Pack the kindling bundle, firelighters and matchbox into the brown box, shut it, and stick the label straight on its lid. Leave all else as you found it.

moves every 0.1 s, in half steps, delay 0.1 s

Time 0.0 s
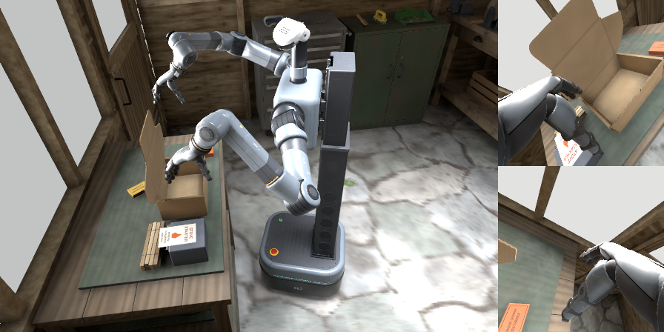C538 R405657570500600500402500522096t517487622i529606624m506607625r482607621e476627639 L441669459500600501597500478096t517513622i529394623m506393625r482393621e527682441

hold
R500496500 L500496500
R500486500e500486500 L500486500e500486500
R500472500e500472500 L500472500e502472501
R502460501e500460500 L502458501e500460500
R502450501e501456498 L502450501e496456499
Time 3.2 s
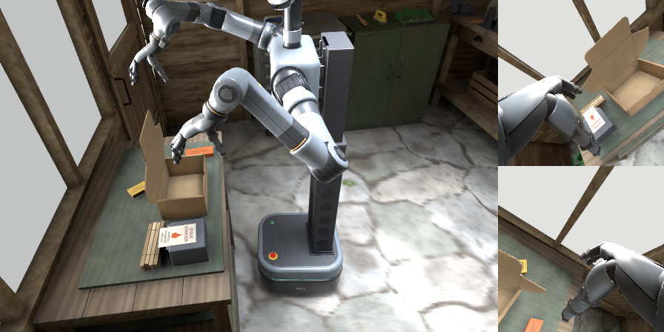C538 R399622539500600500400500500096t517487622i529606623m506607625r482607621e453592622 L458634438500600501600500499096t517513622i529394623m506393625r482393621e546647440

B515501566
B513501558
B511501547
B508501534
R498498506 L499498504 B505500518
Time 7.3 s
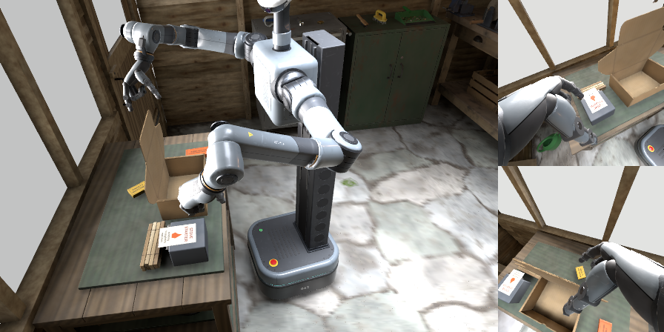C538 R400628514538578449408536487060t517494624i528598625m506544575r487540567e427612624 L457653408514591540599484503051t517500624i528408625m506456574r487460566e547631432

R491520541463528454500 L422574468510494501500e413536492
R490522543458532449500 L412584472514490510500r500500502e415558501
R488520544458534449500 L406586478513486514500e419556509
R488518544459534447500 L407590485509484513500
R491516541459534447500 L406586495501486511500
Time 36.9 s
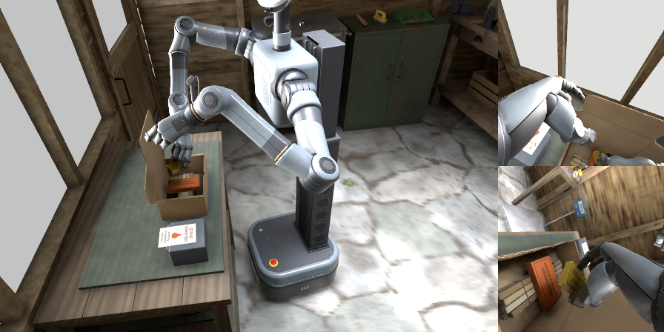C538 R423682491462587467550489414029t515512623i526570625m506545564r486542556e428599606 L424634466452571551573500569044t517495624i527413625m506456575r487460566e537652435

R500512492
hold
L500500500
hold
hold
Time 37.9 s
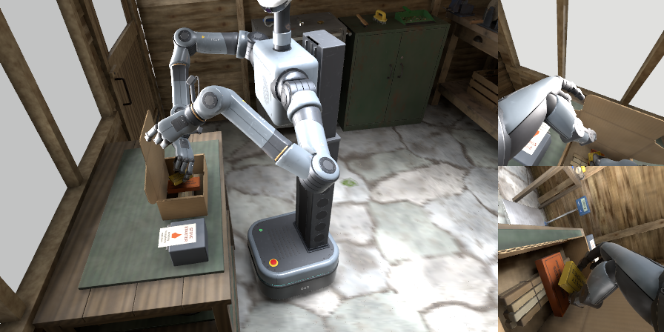C538 R423694489462586467550489414029t515512623i526570625m506545563r486542556e426610602 L424634466452571551573500569044t517495624i527413625m506456575r487460566e537652435

R500526500
R500514500
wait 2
R500498500t502509500i499492499
Rt501503500i500497500
R500496500t500499500i500501500
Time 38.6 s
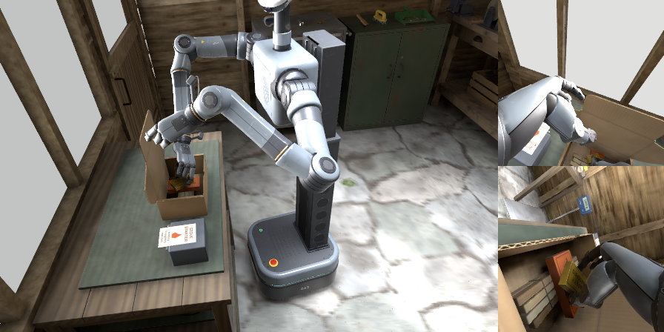C538 R423699489462586467550489414029t515512623i526570625m506545563r486542556e425616602 L424634466452571551573500569044t517495624i527413625m506456575r487460566e537652435

R500492500t500499500
R500474500t500498500i500501500
R501454502499502498500t500498500i500502500
R502436507496508493500t501495500i501507500m500500502r500499502
R502428515492514485500i501510500m500499505r500499505
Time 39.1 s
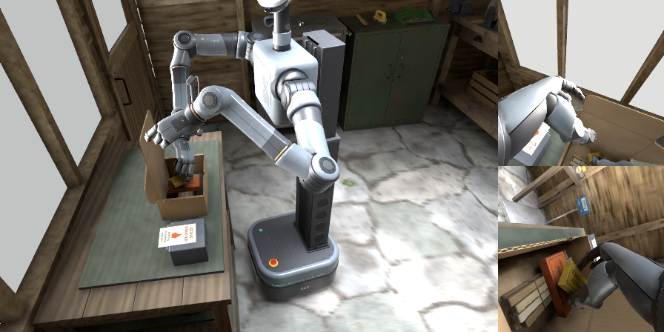C538 R423693489462587467549489414033t515509624i526572625m506545563r486542556e425611603 L424634466452571551573500569044t517495624i527413625m506456575r487460566e537652435

R502418538485528473500t502499500m500498507r500498506
R499412564477542463500t501503500m500499507r500499506
R487414584476552458500t501504500m500500506r500499505
R476420593478556459500
R464430594481556464500r500500502
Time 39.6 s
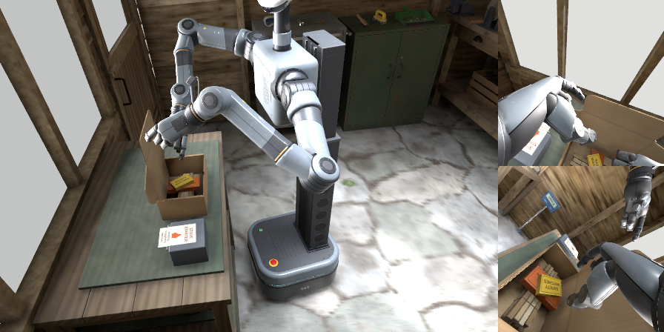C538 R423671501475590463515466407038t516508624i527582625m506543573r487540565e428605625 L424634466452571551573500569044t517495624i527413625m506456575r487460566e537653435

R454436591484556467500
R446442591490558468500m500500501
R440444591493558467500
R439446593491556464500e566452555
R441446594490554462500e569454550
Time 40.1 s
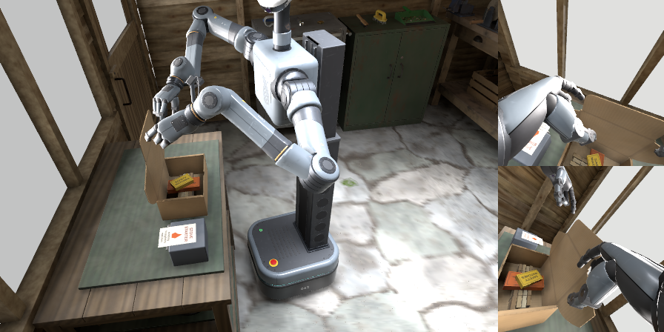C538 R410654526485591462455460421036t517510624i527582625m506543575r487540566e443600651 L424634466452571551573500569044t517495624i527413625m506456575r487460566e537653435

R446440597485552458500e575464550
R455436602479548455500
R470434602475540454500
R482432603475532456500
R497432601476524460500
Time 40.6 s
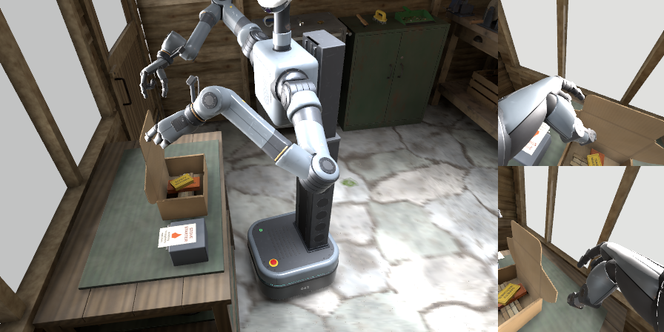C538 R398637552503587450413478457036t517510624i527582625m506543575r487540566e463593665 L424634466452571551573500569044t517495624i527413625m506456575r487460566e537653435

R510432598478518467500
R517440590482512474500
R518450578486508482500
R515460560491506487500
R511474544496502493500
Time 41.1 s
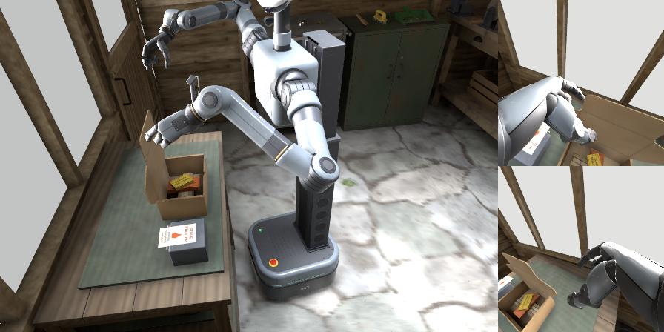C538 R400620576516573433403497474036t517510624i527582625m506543575r487540566e483601676 L424634466452571551573500569044t517495624i527413625m506456575r487460566e537653435

R504486524499500496500
hold
R500500500500500500500
hold
hold
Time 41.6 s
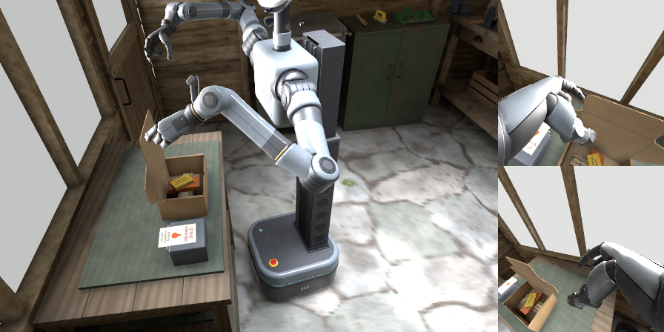C538 R401616582517570431403500476036t517510624i527582625m506543575r487540566e486604677 L424634466452571551573500569044t517495624i527413625m506456575r487460566e537653435

R500500500
B500500503
B499500509
B499500518
B498500526
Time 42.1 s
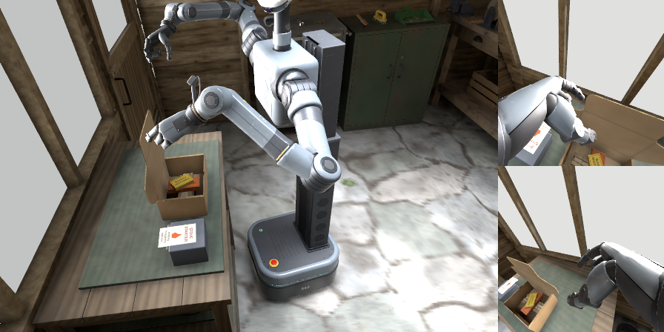C538 R401617580518570431403500474036t517510624i527582625m506543575r487540566e485604677 L425634465451571550572500570044t517495624i527413625m506456575r487460566e538653435

L503500497 B498500532
R501500496 B497500538
B497500544
B497500550
L502498499500498500500 B497500555
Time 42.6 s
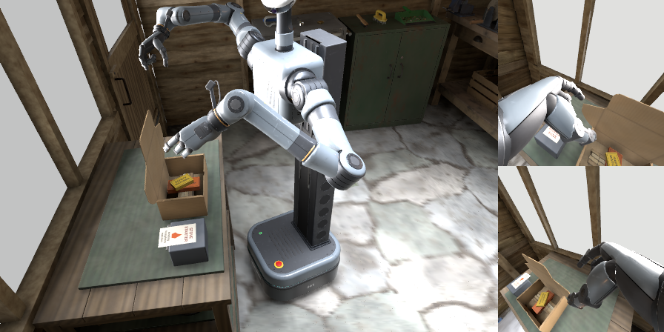C538 R401617562528570435408500461036t517510624i527582625m506543575r487540566e472603670 L442634451444571543561500579044t517495624i527413625m506456575r487460566e556653437

B496500561
B495500566
R501498498 L502500501 B495500570
B495500574
B495500578
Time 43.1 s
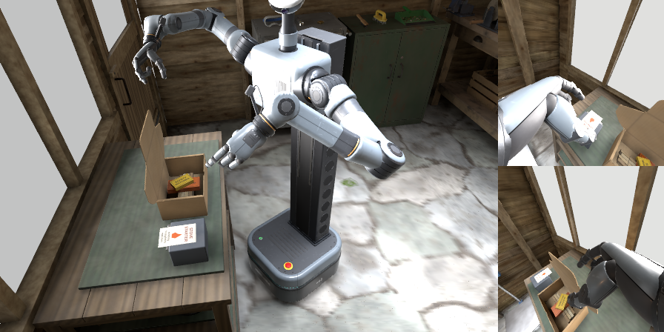C538 R407616531543571443420500440036t517510624i527582625m506543575r487540566e451603654 L473634433435571528540500592044t517495624i527413625m506456575r487460566e586653447

B495500581
R502500501 B495499582
L502500501 B494499584
B494499585
B494499585
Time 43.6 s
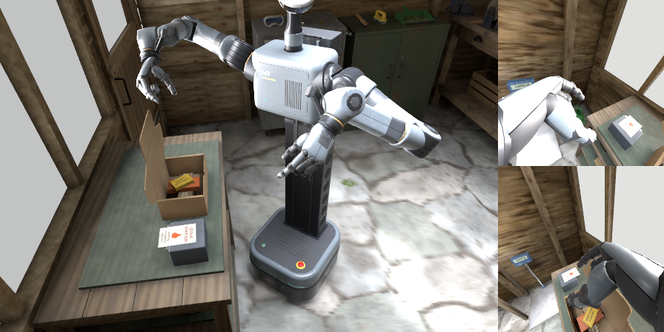C538 R425617495558570459442500418036t517510624i527582625m506543575r487540566e429603626 L518634422430571507510500600044t517495624i527413625m506456575r487460566e620653469

B494499584
B494499584
B495499582
B495499579
B495499576
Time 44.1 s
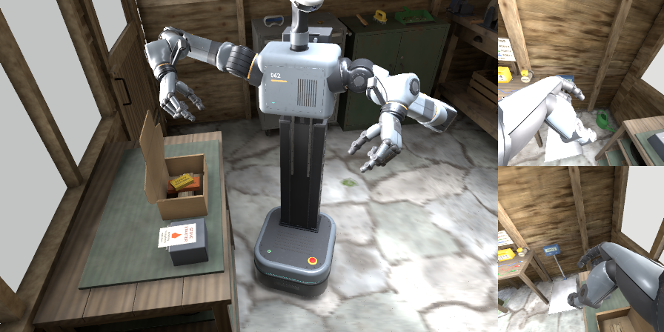C538 R454616466568571479471500404036t517510624i527582625m506543575r487540566e417603591 L565634426431571485478500598044t517495624i527413625m506456575r487460566e648653502

B495499574
B495499571
B496499566
B496499560
R498500499 L498500499 B497499555
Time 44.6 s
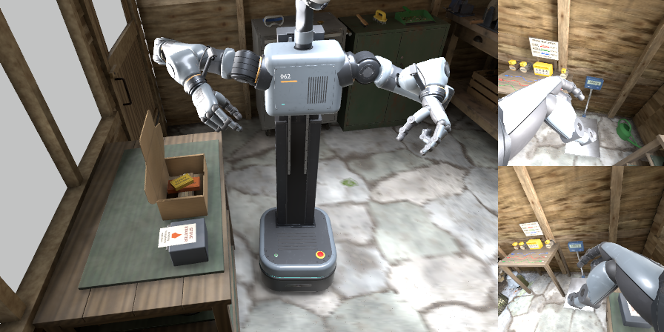C538 R485616449571571498497500400036t517510624i527582625m506543575r487540566e416603559 L602634440438571467453500588044t517495624i527413625m506456575r487460566e662653537

B497499550
B497499545
R498500501 L498500499 B497499539
B498499532
B499499525
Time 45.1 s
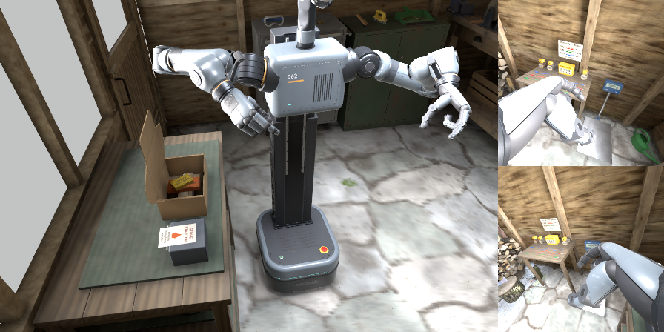C538 R506616443570571510514500401036t517510624i527582625m506543575r487540566e420603539 L623634454444571457438500579044t517495624i527413625m506456575r487460566e666653562

B499499518
L499500498 B500499511
R498500499 B501500505
L498500499 B505500501
R498500499 B512500501
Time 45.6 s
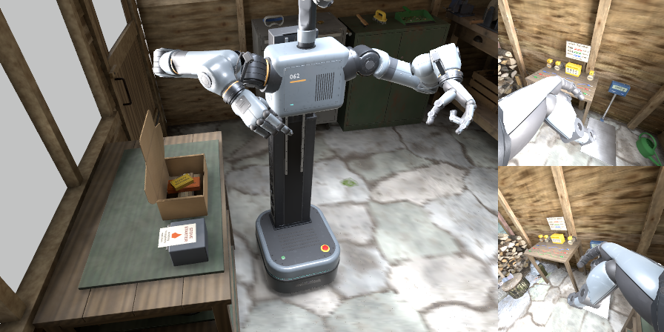C538 R512616442570571513519500402036t517510624i527582625m506543575r487540566e422603532 L629634458447571454435500576044t517495624i527413625m506456575r487460566e666653569

L499500496500502500500 B522500501
B532500503
B541500505
B548500506
B554500505
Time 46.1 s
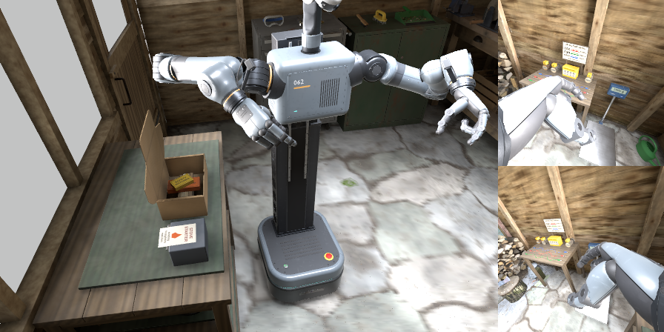C538 R514616427570570513518500402036t517510624i527582625m506543575r487540566e424604520 L631634442446571455436500577044t517495624i527413625m506456575r487460566e669653555

B559501505
B563501505
B566501504
B568501502
B570501501
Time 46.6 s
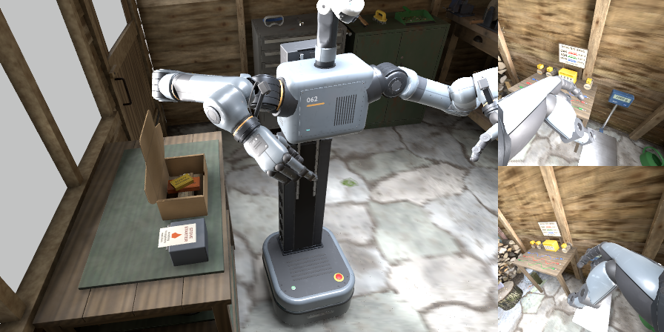C538 R521616393570571513519500402036t517510624i527582625m506543575r487540566e431604487 L638634409446571454435500576044t517495624i527413625m506456575r487460566e675653524

B569501501
B566501500
B563501500
B560501499
B554501498
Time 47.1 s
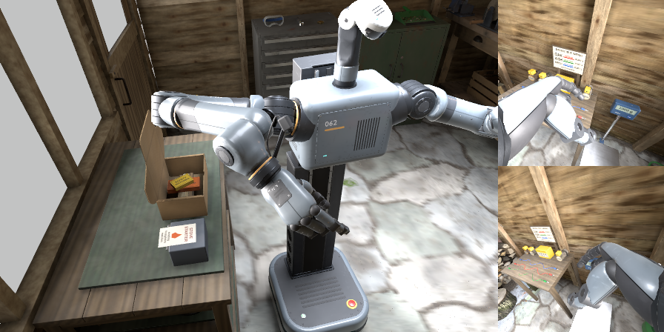C538 R529617357570570514519500402036t517510624i527582625m506543575r487540566e438604451 L646634374446571454435500576044t517495624i527413625m506456575r487460566e683653489

B546500498
B539500498
B531500499
B522500500
B512500500
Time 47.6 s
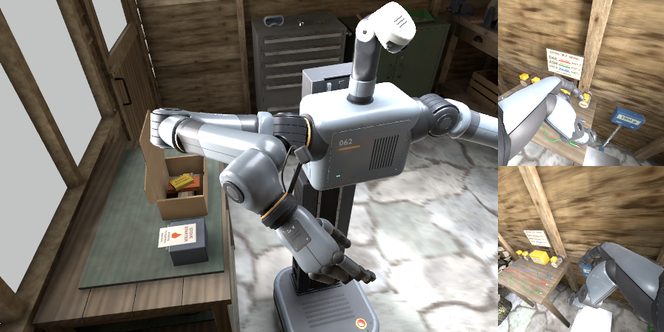C538 R534617336570570514519500402036t517510624i527582625m506543575r487540566e443603427 L651634352446571455435500576044t517495624i527413625m506456575r487460566e688653465

B504500499
B500500495
B499500489
B500500483
B500500477
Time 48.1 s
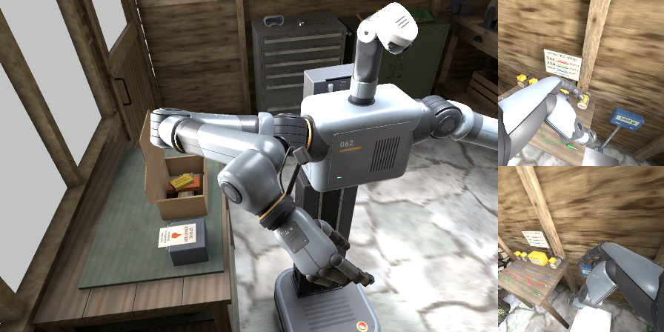C538 R532616336570571512517500402036t517510624i527582625m506543575r487540566e443603426 L649634350445571455437500577044t517495624i527413625m506456575r487460566e688653460

B500500472
R498500499 L498500499 B500500466
B500500461
R497500503 B500500456
R498500501 L498500499 B500500451
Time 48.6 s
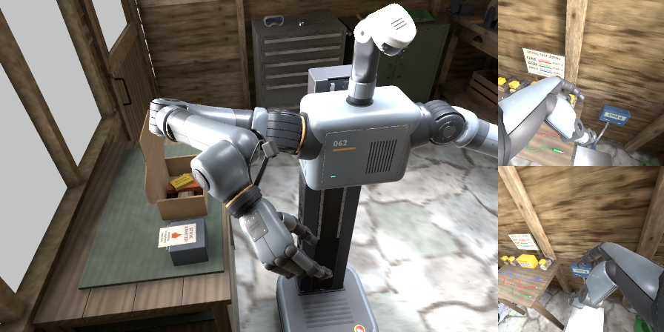C538 R516616340571571504505500400036t517510624i527582625m506543575r487540566e440604439 L634634340440571462447500585044t517495624i527413625m506456575r487460566e687653446

B500500446
B500500442
B500500438
B500500434
R499500502 B500500430
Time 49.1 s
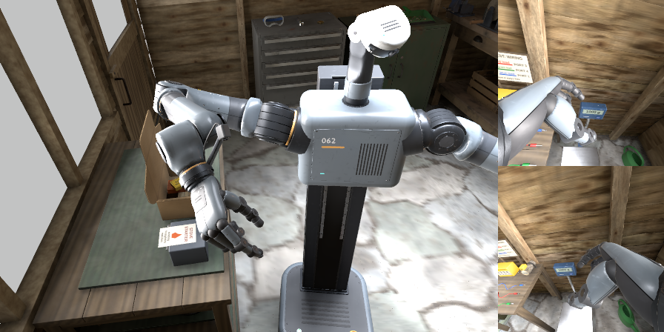C538 R490616353570570489484500401036t517510624i527582625m506543575r487540566e437604465 L605634327434571476466500594044t517495624i527413625m506456575r487460566e680652421

L498500499 B500500425
B500500422
B500500420
R499500502 L499498502 B500500419
B500500417
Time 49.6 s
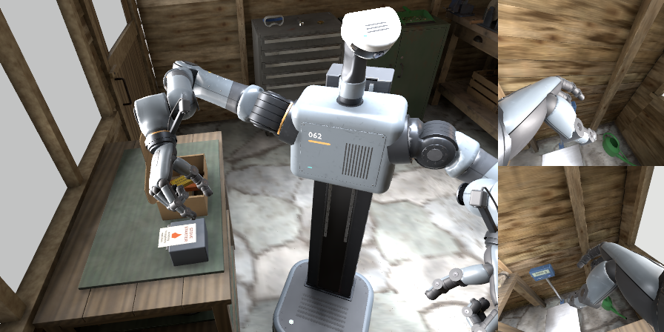C538 R461617378564570469457500410036t517510624i527582625m506543575r487540566e442604500 L564634320430571496494500600044t517495624i527413625m506456575r487460566e664652390

B500500414
B500500413
B500500414
B500500414
B500500412
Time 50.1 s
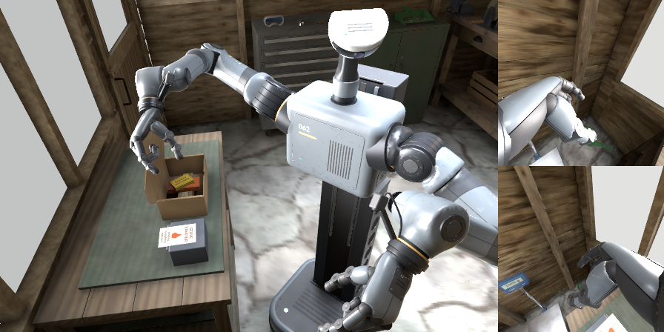C538 R439617414551570451430500428036t517510624i527582625m506543575r487540566e459604536 L519634327432571518526500597044t517495624i527413625m506456575r487460566e635652362

B500500413
B500500415
B500500418
B499500418
B499500421
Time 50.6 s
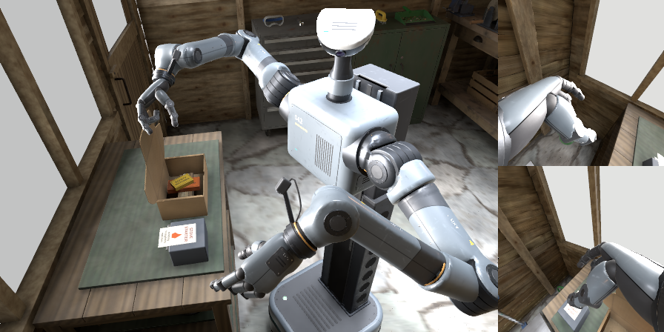C538 R429617456533570437411500454036t517510624i527582625m506543575r487540566e487604565 L478634348441571539555500584044t517495624i527413625m506456575r487460566e599652344

B500500423
B501500426
B500500429
B500500433
B500500438
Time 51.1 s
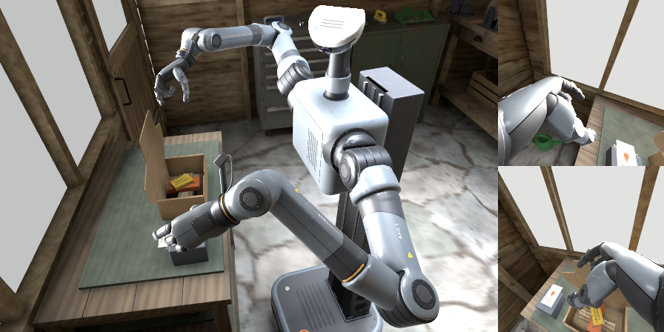C538 R432617493514570430402500480036t517510624i527582625m506543575r487540566e519604582 L448634376454571554576500565044t517495624i527413625m506456575r487460566e563652339

B500500442
L502500499 B500500446
B500500450
B500500456
B500500462
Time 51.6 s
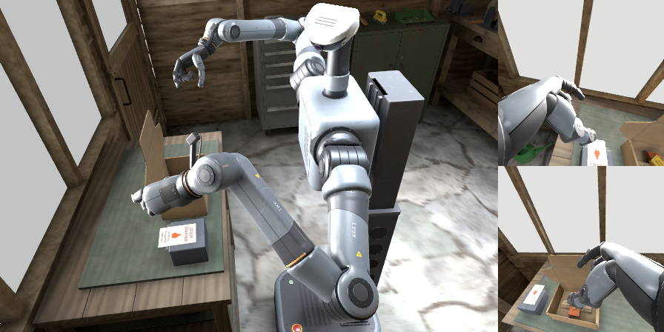C538 R441617520499570429400500501036t517510624i527582625m506543575r487540566e545604589 L433634402466571562588500548044t517495624i527413625m506456575r487460566e536652342

R501498498 L501500498 B500500467
B500500472
R499500498 B500500478
L501500498 B500500484
R499500498 B500500490
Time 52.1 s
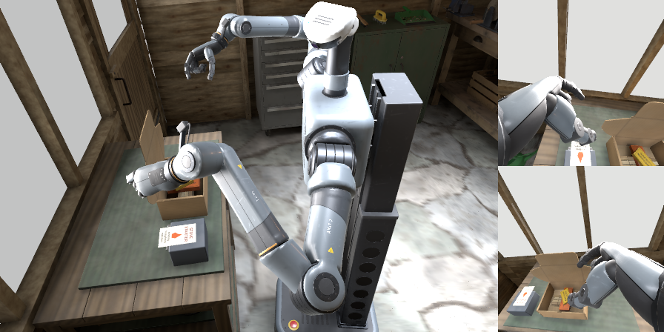C538 R447616532492570430401500512036t517510624i527582625m506543575r487540566e560604590 L427634416473571565592500538044t517495624i527413625m506456575r487460566e521652346

L501500498 B500500495
hold
hold
R478516504i500501500 L491520510i500502500
R456536511 L481542524t500496500i500504500
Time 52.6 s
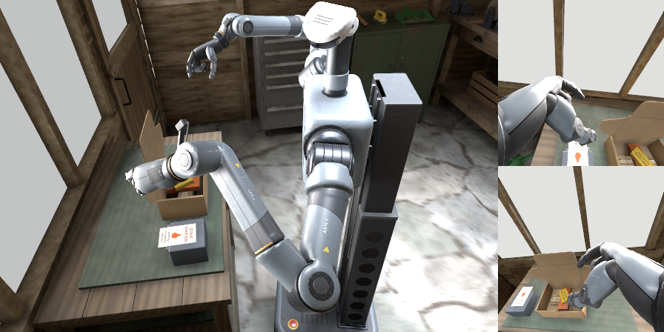C538 R448617534490570430401500513036t517510624i527582625m506543575r487540566e562604590 L426634418474571566593500537044t517495624i527413625m506456575r487460566e519653347

R433552517500502500500 L470562533
R422562520 L462572539500502500500t499496500
R416570520 L461580543i500504500
R416576520 L463580544t499500500i500500501
R418580519 L468574539t500499500i500502500
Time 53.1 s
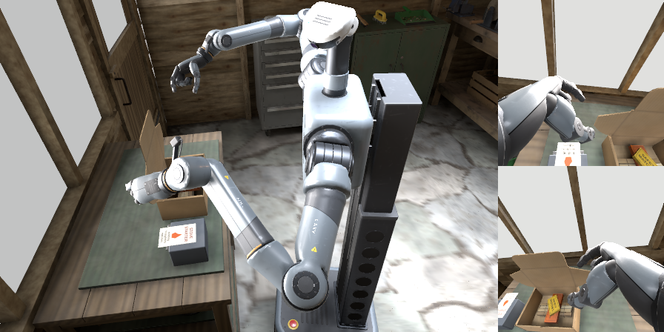C538 R428632538491570430401500513037t517510624i527583625m506543575r487540566e548596590 L418653428475571566593500536037t517491624i527419625m506456575r487460566e516656349

R418582519502504501500 L472562534i500498500
R420584517e409502483 L478548527
R425584517e416516483 L484536519
R436578513499504502500e426524484 L493520509
R448568508e439532487 L499506502500502500500t500501500
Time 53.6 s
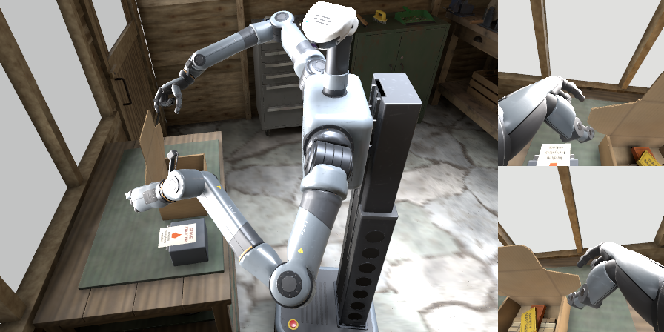C538 R407655542490571430401501515037t517510624i527583625m506543575r487540566e524596586 L411667436475571566593500536037t517490624i527417625m506456575r487460566e511663355

R462552502
R477542500502502501500 L502498501
R490522499
R496506499
hold
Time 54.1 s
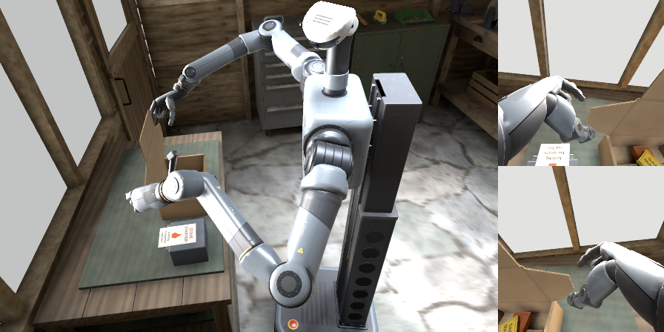C538 R400666542489571430401500516037t517510624i527583625m506543575r487540566e513602583 L411667436476571566594500535038t517491624i527417625m506456575r487460566e511664355

hold
L501500498
R500500500
hold
Re508518508
Re512536516
Re514540516
